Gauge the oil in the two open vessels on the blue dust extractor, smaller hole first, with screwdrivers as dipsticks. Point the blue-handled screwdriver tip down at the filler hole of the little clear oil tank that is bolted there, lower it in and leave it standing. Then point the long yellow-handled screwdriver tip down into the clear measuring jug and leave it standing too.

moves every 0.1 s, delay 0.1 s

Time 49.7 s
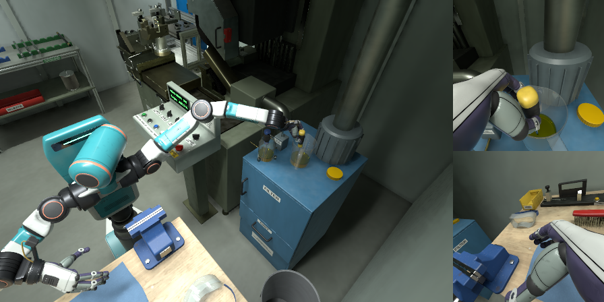C544 R398699324549560564576508435093t515490622i521603619m504605623r487605619l472602598e294725306 L594700472550583476451504413025t516473622i522432623m504432622r487438619l472436608e476662476

Lt500501500i500500499m500499500
Li500499500r500499500l500499500
Lr500498500l500498500
Lt501500500i500499500m500499500
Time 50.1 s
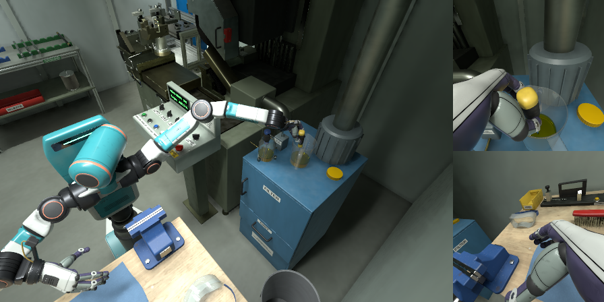C544 R398699324549560564576508435093t515490622i521603619m504605623r487605619l472602598e294725306 L594700472550583476451505413029t515475622i522430623m504431623r487437619l472435608e476662476

Lt500502500i500497500m500497500r500496500l500496500
Lt500507499i500493499m500493500r500491500l500492500
Lt500509500i500492500m500492500r500487500l500487499
Lt500507500i499494500r500488500l500488499
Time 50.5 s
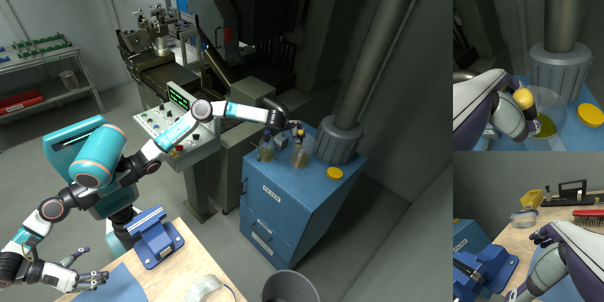C544 R398699324549560564576508435093t515490622i521603619m504605623r487605619l472602598e294725306 L594700472550583476451505413040t515480622i522425623m504425623r487429620l472427608e476662476

Lt500503500
hold
L500497500m500499500
L499482499t500504500i500496500m500496500r500496500l500496499
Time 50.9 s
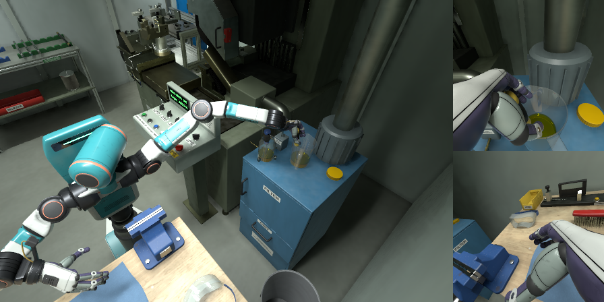C544 R398699324549560564576508435093t515490622i521603619m504605623r487605619l472602598e294725306 L594700472550583476451505413046t515483622i521422623m504422623r487421620l472420607e476662476

L497465496t500502500i500499500m500498500r500498500l500498500
L493454490t500505500i500496500m500495500r500495500l500496499
L490451483m500497500
L485456475t500506500i500494500m500494500r500494500l500494498e491478484
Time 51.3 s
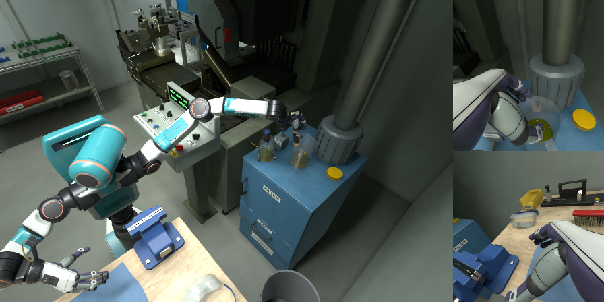C544 R398699324549560564576508435093t515490622i521603619m504605623r487605619l472602598e294725306 L592682468550583476451505413054t515487622i521418623m504417623r487417620l472416606e475657472

L481462469t500503500i500497500m500498500r500498500l500497499e487476485
L478469463t500505500i500495499m500495500r500495500l500496499
L476476460m500497500r500497500e488484494
L476483459t500506500i500494499m500494500r500494500l500495498e493492500
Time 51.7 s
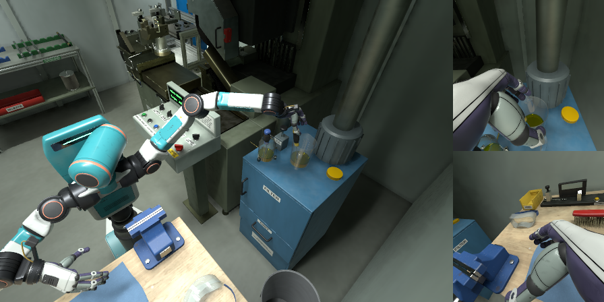C544 R397699324549560564576508435093t515490622i521603619m504605623r487605619l472602598e294725306 L582668452550583476451505413064t515492622i521413623m504413623r487412620l472412605e469648467

L479488464t500505500i500495499m500495500r500495500e497498503
L487494478i500496500e500501502
Ll500498499
Lm500499500
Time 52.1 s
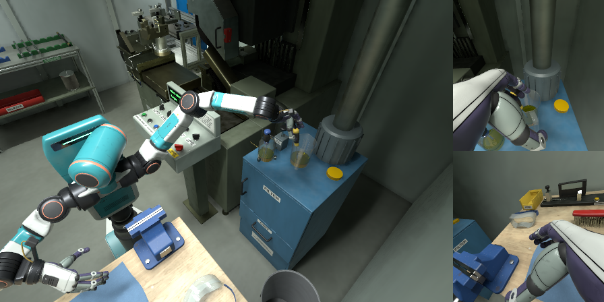C544 R397699324549560564576508435093t515490622i521603619m504605623r487605619l472602598e294725306 L576665442551583477451505413074t515497622i521408622m504408623r487408620l472408603e468647468

L500500501
hold
hold
hold
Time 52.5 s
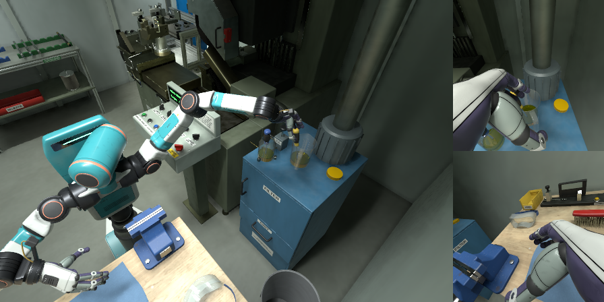C544 R397699324549560564576508435093t515490622i521603619m504605623r487605619l472602598e294725306 L576665442550583476451505413074t515497622i521408622m504408623r487407620l472407603e468648468

hold
hold
hold
hold
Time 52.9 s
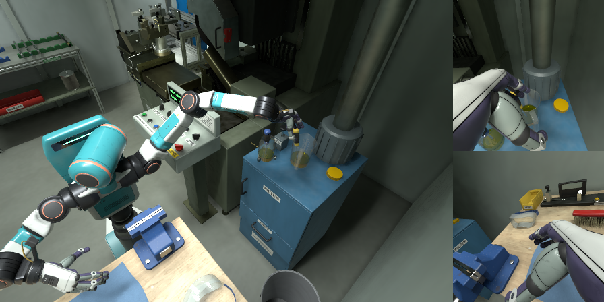C544 R398699324549560564576508435093t515490622i521603619m504605623r487605619l472602598e294725306 L576665442550583476451505413074t515497622i521408622m504408623r487407620l472407603e468648468

done
